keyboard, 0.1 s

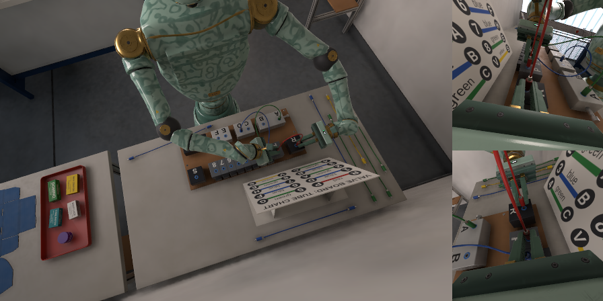R 158 906 310, 76 61 23, 29 1 -96, 12. L 266 911 344, -93 26 -28, -29 0 96, 12. Base. Camera 1801, -7 94 33, 100 7 0

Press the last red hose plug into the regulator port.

R> r4 x12 L> x12
